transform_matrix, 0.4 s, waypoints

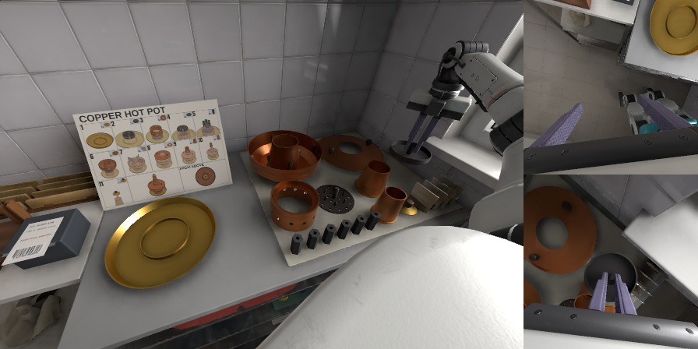R 254 -788 1017, 1 0 -100, -99 -16 -1, 15. L 331 290 1129, 0 0 -100, 0 -100 0, 128. Base. Head -40 40. Camera 136 -54 1367, 59 -49 -64, -64 -77 0
right matrix: 0.158 -0.987 0.007 0.254 -0.987 -0.158 0.000 -0.788 0.001 -0.006 -1.000 1.017; gripper: 0.015
left matrix: 1.000 0.000 0.000 0.331 0.000 -1.000 0.001 0.290 0.000 -0.001 -1.000 1.129; gripper: 0.128
base: 0.000 0.000 0.000
head: -0.690 0.697

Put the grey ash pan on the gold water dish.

right matrix: 0.159 -0.987 -0.001 0.283 -0.987 -0.159 0.004 -0.721 -0.005 0.001 -1.000 1.062; gripper: 0.000
left matrix: 1.000 0.000 0.000 0.331 0.000 -1.000 0.000 0.290 0.000 0.000 -1.000 1.129
